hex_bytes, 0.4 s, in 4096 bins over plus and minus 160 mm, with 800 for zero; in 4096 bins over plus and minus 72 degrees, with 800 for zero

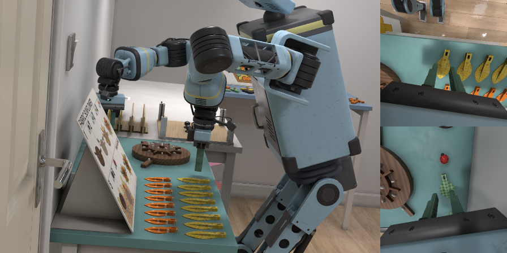R -234 513 2053, 1 100 1, -98 1 -22, 28. L 86 536 1806, -1 100 0, -6 0 -100, 28. Base. Camera 587, 2 22 97, 99 -11 0

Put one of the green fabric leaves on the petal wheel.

7F384092A800800800BF0800800800800800800BDF800800800
